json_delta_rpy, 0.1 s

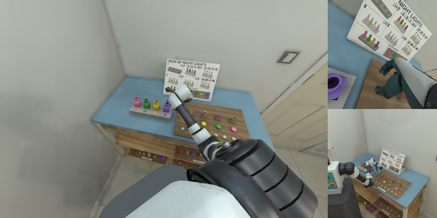R 462 -455 93, 0 0 -100, 55 -84 0, 40, tips 15 20 124, 23 74 126, 6 74 125, -10 40 66, -21 39 59. Base. Head -32 49. Camera 58 -46 680, 56 -34 -76, -52 -85 0

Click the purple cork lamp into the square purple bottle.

{"arm": {"grip": 0.42}, "base": {"forward": 0.0, "left": 0.0, "turn_left": -1.8}}
